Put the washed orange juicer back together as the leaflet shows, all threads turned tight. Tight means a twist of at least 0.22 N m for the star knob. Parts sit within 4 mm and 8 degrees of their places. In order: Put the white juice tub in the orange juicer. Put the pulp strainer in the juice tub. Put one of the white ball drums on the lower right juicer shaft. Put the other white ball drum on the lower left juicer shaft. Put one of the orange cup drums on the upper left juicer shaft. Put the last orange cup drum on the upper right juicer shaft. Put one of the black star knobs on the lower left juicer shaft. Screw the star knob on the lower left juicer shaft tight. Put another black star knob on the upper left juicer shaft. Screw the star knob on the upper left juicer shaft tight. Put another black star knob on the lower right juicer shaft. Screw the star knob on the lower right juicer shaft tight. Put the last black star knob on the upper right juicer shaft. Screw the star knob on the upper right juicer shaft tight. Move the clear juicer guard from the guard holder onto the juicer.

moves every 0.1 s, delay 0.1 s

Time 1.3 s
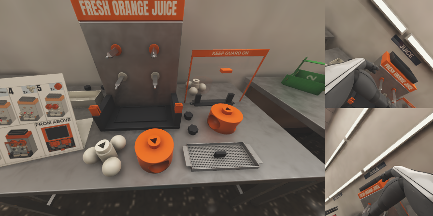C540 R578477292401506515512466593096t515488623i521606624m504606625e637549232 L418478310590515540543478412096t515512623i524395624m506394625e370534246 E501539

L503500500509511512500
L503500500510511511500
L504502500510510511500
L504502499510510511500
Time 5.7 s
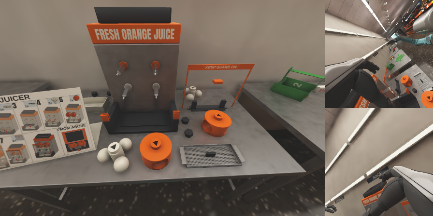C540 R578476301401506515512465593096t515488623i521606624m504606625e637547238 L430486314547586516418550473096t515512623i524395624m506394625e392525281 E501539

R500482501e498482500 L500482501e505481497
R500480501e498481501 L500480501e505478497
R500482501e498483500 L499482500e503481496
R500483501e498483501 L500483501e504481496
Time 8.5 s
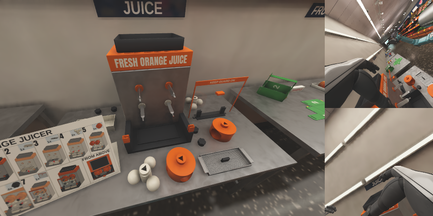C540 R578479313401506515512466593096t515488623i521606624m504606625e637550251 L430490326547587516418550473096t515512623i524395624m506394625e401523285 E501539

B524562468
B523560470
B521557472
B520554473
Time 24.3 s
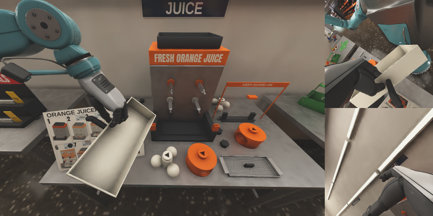C540 R580483316401486506509479597096t515488623i521606624m504606625e632557251 L467558306476597509406475522000t514460623i524447625m506446625e393516280 E501539

R504513508491493516500 L524525510499482492500
R504514508491493516500 L524524510500482492500
R504514508492493516500 L523524509500483491500
R504513508492493516500 L523524509501483491500
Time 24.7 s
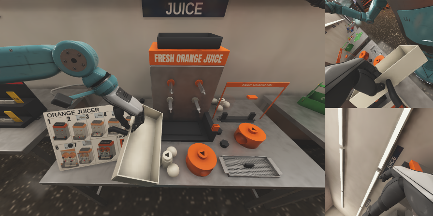C540 R582488320407464499501493600096t515488623i521606624m504606625e629567253 L478570310485599502401485497000t514460623i524447625m506446625e395519283 E501539

R504513507491494516500 L523524509502482492500
R504514507491494515500 L524523509502482492500
R504514507492494515500 L524523509502483492500e513501510
R503513507492494516500 L523523509502482492500e513503511
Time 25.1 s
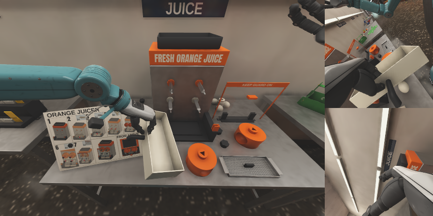C540 R584493323418443496492505600096t515488623i521606624m504606625e625575252 L488580314496600502404497471000t514460623i524447625m506446625e398522287 E501539

R503513506491494516500e495511499 L523522508503482492500t502491497i498509496m500509495e514511513
R503514506491494516500e491515495 L523522508504483492500
R503513506492494516500 L523521508504483493500
R503513506492494516500 L522521508504482493500
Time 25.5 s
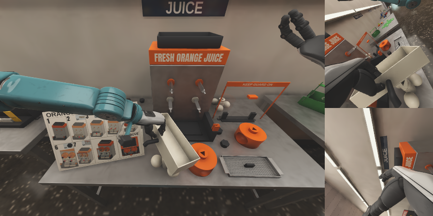C540 R586497326435424498481515597096t515488623i521606624m504606625e621582250 L498590318506600505415508448000t514460623i524447625m506446625e405526292 E501539

R503514506491494516500 L522520508505482493500
R503513506491495516500 L522519508506482494500
R502513505491495516500 L521518508506481494500
R502513505491494516500 L521518509505481495500
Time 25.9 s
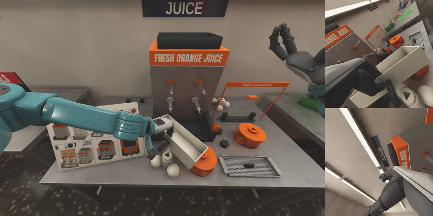C540 R588503329455411504468520593096t515488623i521606624m504606625e617589248 L508599321512598514432518429000t514460623i524447625m506446625e414540298 E501539

R502512504491494516500 L520518509505482496500
R503512504491495515500 L520518508506482496500
R503512504491495515500 L519518507506481497500e538526503
R502512505490495516500 L518518506506481497500e540523501
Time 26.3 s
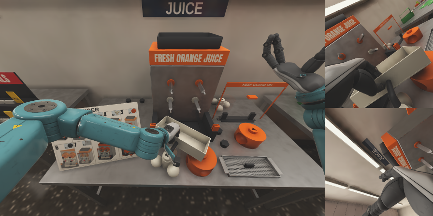C540 R590508331476404514456523587096t515488623i521606624m504606625e614593245 L517608325513596524455527415000t514460623i524447625m506446625e427554302 E501539

R502512504490495516500 L517517506506482498500
R503512504491495516500 L515518507506482499500
R503511504491495516500 L514517508506482499500
R502511503491495515500 L513517511506483500500e535524488
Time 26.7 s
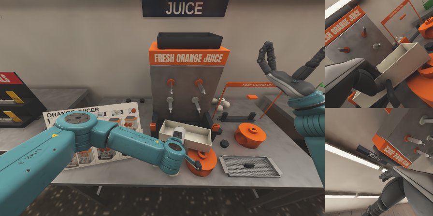C540 R592513333498404526444523579096t515488623i521606624m504606625e614595242 L524615329508594535481535409000t515460623i524447624m507446625e444564301 E501539

R502511503490495515500 L510514521504488500500e523524487
R502511503490495516500 L506511532501493500500e511522489
R502511503490495516500 L501509539499497500500e504518491
R503510503490495515500 L500509540e503514492
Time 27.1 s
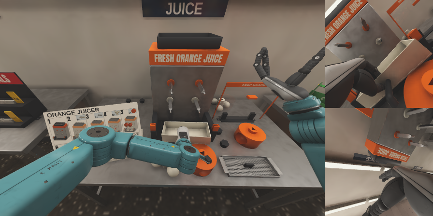C540 R594518335518410540433519572096t515488623i521606624m504606625e615594239 L528621338501592540498540408000t515461623i523448624m507446625e455573296 E501539

R503509502490495515500 L501507534503501499500t503489496i498507497e503512492
R502510502490495516500 L501507528507501497500
R502510502490495516500 L501508524510501496500
R503510502490495515500 L501508519511501496500
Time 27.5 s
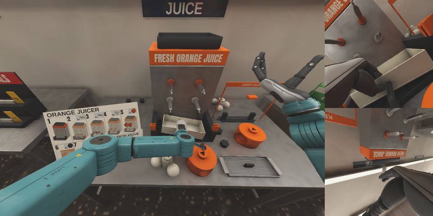C540 R596523337534423555424512564096t515488623i521606624m504606625e618592236 L528625353502591542500542409000t514462624i523448624m506447625e457579293 E501539

R503509502490495515500 L502504511508501497500e503511493
R503509502490496515500 L501501504504500498500t504487496e502510493
R503509501490496515500 L500500501
R503508500490496515500
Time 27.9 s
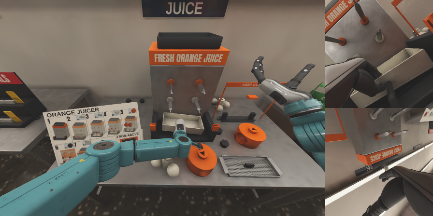C540 R598528339545442568418503557096t515488623i521606624m504606625e621589234 L529628358506586551502551414000t514462624i523448624m506447625e458583290 E501539

R503509501489495516500
R503508501489495516500
R503508500490496515500
R503508499490496515500
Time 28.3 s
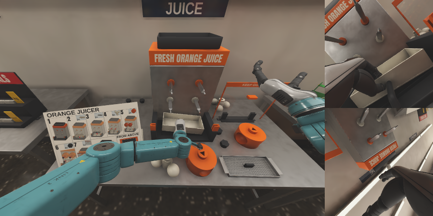C540 R599533339551465579415492552096t515488623i521606624m504606625e624584233 L529628358506585552502552414000t514462624i523448624m506447625e458583289 E501539

R503509499489496515500
R503509500489496515500
R503508499489496515500e506490499
R503508499489496515500e506490498
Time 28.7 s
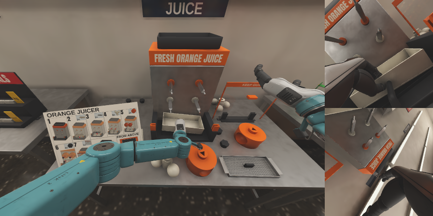C540 R600538339551489585415481549096t515488623i521606624m504606625e628579231 L529628358506585552502552414000t514462624i523448624m506447625e458583290 E501539

R502508499489496515500
R503508498489497515500
R504508498489497515500
R504508499489497515500
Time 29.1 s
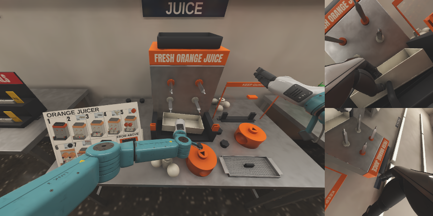C540 R601542339546515588418470548096t515488623i521606624m504606625e630574230 L529628358506585552502552414000t514462624i523448624m506447625e458583290 E501539

R503508498488496515500
R503508498488496515500
R503508498489496515500 L500499500t505487496i499506498
R504508498489496515500
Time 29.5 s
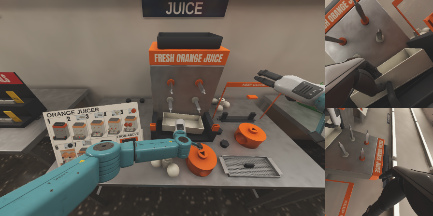C540 R602547338535539585423460550096t515488623i521606624m504606625e633568228 L529628358506585552502552414000t514462624i523448624m506447625e458583290 E501539

R504508497489496515500
R504508497488497515500
R503509498488496515500
R503508498489496515500
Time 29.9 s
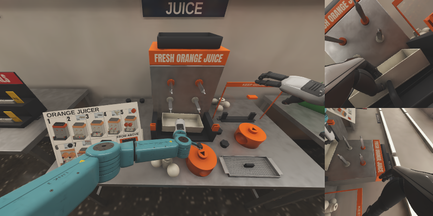C540 R603551337519559578430452553096t515488623i521606624m504606625e634565227 L529628358506585552502552414000t515462624i524447625m506447625e458583290 E501539

R504508497489496515500
R505508497489495515500
R505509497489495515500
R504509497489496515500
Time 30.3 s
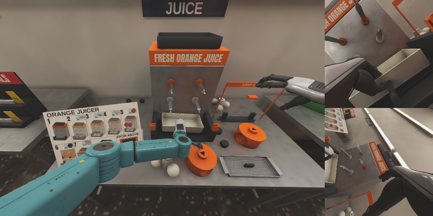C540 R604555335499574568438446557096t515488623i521606624m504606625e635564228 L529628358506585552502552414000t515462624i524447625m506447625e458583290 E501539

R504509497489495515500
R504509498489495514500
R504508498490496513500
R503506498492497511500
